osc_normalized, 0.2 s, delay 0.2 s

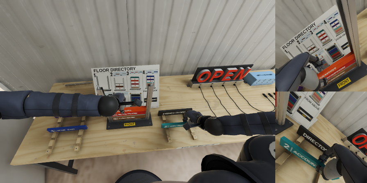R 329 -382 67, 0 0 -100, 98 -20 0, 6, tips 16 37 124, 21 58 126, 7 58 125, -10 34 64, -22 42 51. L 461 -45 187, 1 -8 -100, -97 23 -3, 24, tips 15 -27 125, 23 -66 126, 7 -66 125, -10 -40 67, -22 -39 59. Base. Head -17 49. Camera 125 -23 698, 63 -19 -76, -29 -96 0

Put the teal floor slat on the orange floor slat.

[0.173, 0.000, 0.183, -0.043, -0.114, -0.002, 1.00, 0.000, 0.000, 0.000, 0.000, 0.000, 0.000, 0.000, 0.000, 0.000, 0.000, 0.000, 0.000, 0.000, 0.000, 0.000, -0.081, 0.217, -0.028, -0.066, -0.179, 0.014, 0.50, 0.000, 0.000, 0.000, 0.000, 0.000, 0.000, 0.000, 0.000, 0.000, 0.000, 0.000, 0.000, 0.000, 0.000, 0.000, 0.000, 0.000, 0.000, 0.000, 0.000]
